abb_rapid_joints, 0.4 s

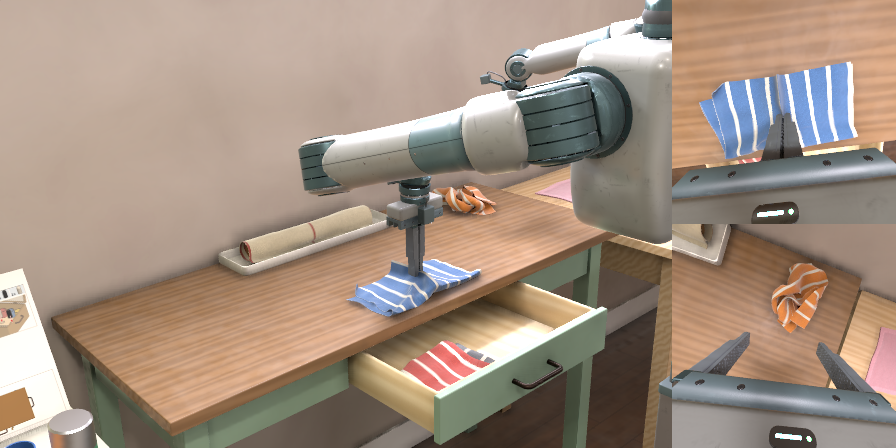R joints 97 52 -113 77 92 -61 16, 743 -461 1038, 26 0 -97, 16 -99 4, 125. L joints 74 17 -97 92 74 -79 77, 582 15 902, 0 -1 -100, -1 -100 1, 2. Torso joints 839. Base. Camera -589 1182 1622, 73 -59 -34, -64 -77 -4
T_ROB_R: MoveAbsJ [97.2,51.7,-112.8,76.8,91.8,-60.7,16.3], vmax, fine, tool0;
T_ROB_R: g_MoveTo 124.8;
T_ROB_L: MoveAbsJ [74.0,16.8,-96.8,91.6,73.8,-78.8,77.0], vmax, fine, tool0;
T_ROB_L: g_MoveTo 2.1;
Set_torso [838.9];
Set_base [0.0,0.0,0.0];

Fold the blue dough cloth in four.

T_ROB_R: MoveAbsJ [97.1,51.6,-112.9,76.7,91.7,-60.6,16.3], vmax, fine, tool0;
T_ROB_L: MoveAbsJ [78.6,17.7,-94.5,95.4,78.5,-82.6,78.5], vmax, fine, tool0;
T_ROB_L: g_MoveTo 1.7;
Set_base [-0.1,0.0,0.0];
